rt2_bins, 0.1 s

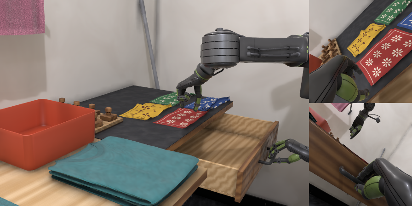R 172 47 671, 79 3 -62, 62 4 79, 3, tips 15 39 124, 20 56 126, 5 58 125, -13 59 121, -28 53 109. L 474 178 850, 0 0 -100, -99 10 0, 26, tips 15 -19 125, 15 -75 126, 7 -44 75, -10 -40 66, -21 -39 60. Base. Camera -82 1258 1201, 53 -80 -27, -83 -56 2

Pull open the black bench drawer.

0 129 128 128 128 127 128 236 128 126 128 128 130 128 128 130 128 128 130 128 128 129 128 128 128 128 128 128 128 187 128 128 128 128 128 128 128 128 128 128 128 128 128 128 128 128 128 128
